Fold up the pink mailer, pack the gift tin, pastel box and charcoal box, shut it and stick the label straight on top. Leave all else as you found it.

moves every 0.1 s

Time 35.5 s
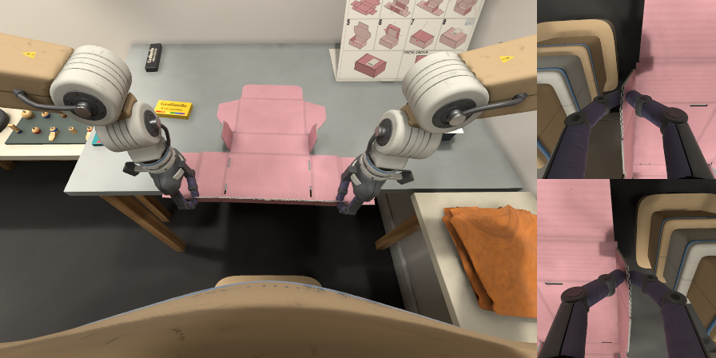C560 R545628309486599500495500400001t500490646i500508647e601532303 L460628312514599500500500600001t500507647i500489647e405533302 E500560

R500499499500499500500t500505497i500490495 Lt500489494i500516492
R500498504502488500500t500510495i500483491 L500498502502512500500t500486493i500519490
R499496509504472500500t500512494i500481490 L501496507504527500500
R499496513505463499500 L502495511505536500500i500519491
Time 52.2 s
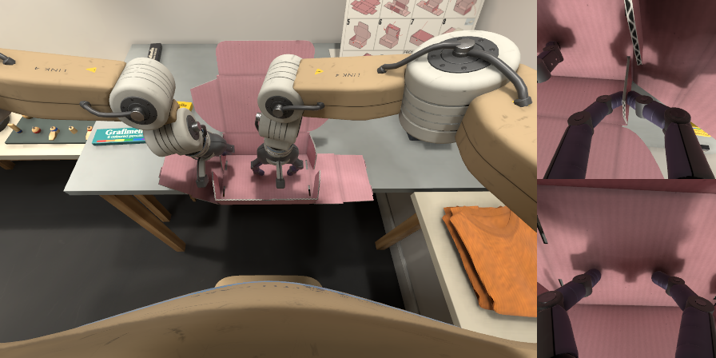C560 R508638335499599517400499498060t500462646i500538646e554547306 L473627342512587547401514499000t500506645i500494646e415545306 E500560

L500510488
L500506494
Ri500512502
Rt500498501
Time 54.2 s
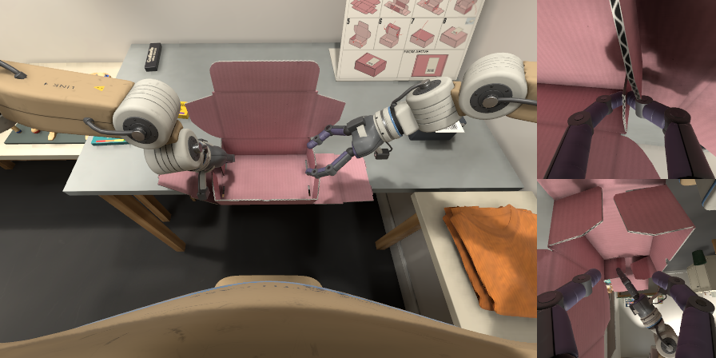C560 R529613329423563502492493401060t500462646i500538647e621547291 L473630338512585551401514499000t500506645i500494646e415547305 E500560

R508520497508492533500 L499503498
R506519497504497523500
R502513499
R498508502
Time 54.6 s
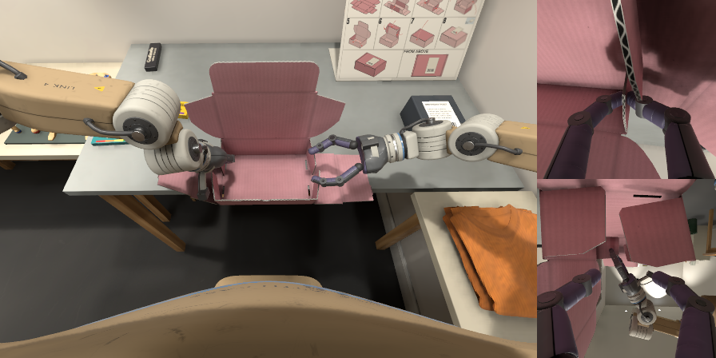C560 R531619328407536499501500400060t500462646i500538647e622560285 L473630338512585551401514499000t500506645i500494646e415547305 E500560

R498508504500500500500 L499503498
R498507506
R498505507
R497505508 L499503497
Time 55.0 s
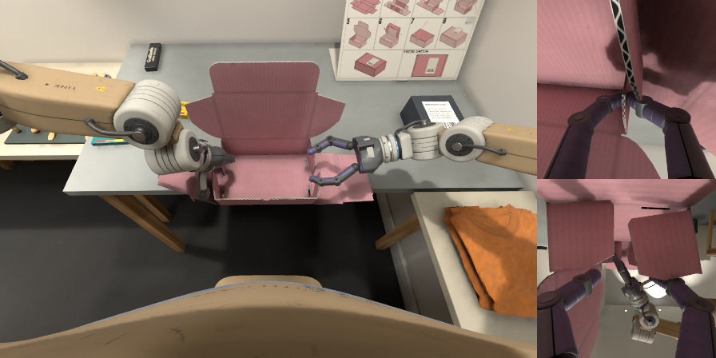C560 R531622331406535499501500400060t500462646i500538647e619562287 L473630338512585551401514499000t500506645i500494646e416547305 E500560

R496506507 L499504497
R496506507
R496507505
R497506503
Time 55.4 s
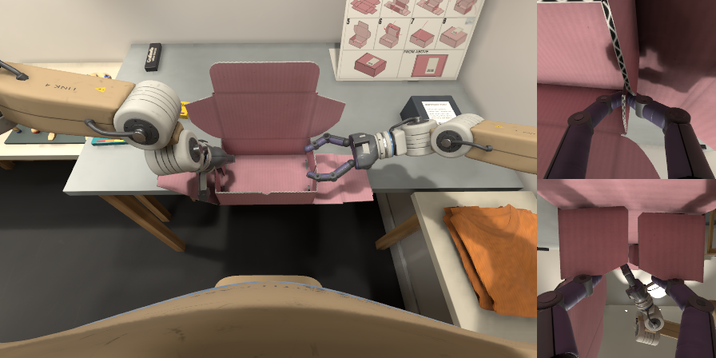C560 R529624335406535498502500400058t500463646i500537647e615564290 L473630338512585551401514499000t500506645i500494646e416547305 E500560

Lt500477486i500539471
Rt500497501
Rt500496501
Rt500501501i500496500 Lt500482490i500531480
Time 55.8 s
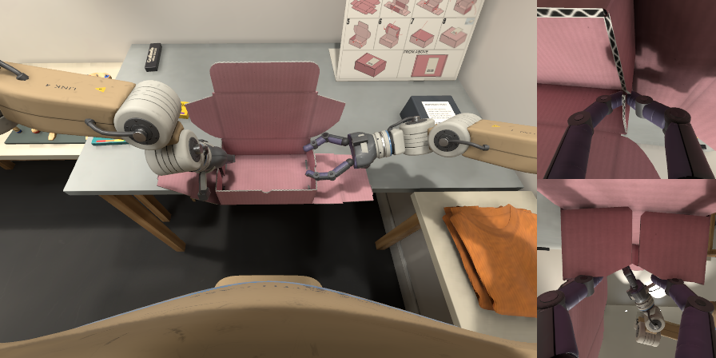C560 R529624335406535499501500400056t500464646i500537647e615564290 L473630338512585551401514499000t500506645i500494646e416547305 E500560

R499505497t500505499i500492499 Lt500494497i500512495
R498505496t500511498i500485497 L499503497t500501500i500499500
R497505496t500514497i500480496 L499502498t500503500i500497500
R497506495t500509499i500486498 L499501498t500505500i500496500
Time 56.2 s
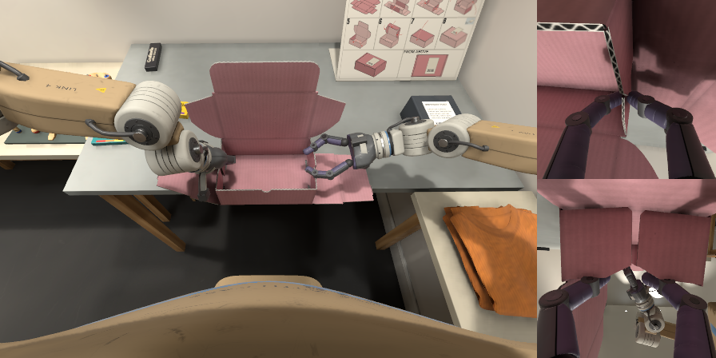C560 R529624335406535499501500400031t500475644i500522644e615564290 L473631337512586550401514499002t500509645i500491647e416547305 E500560

Rt500501500i500496500 L499498499t500518500i500483499
R499505496t500496501i500504501 L499494499t500519501i500479499
Rt500495501i500507501 L498475499499500499500t500514501i500484500
Rt500495502i500508502 L496455498498501498500i500493500
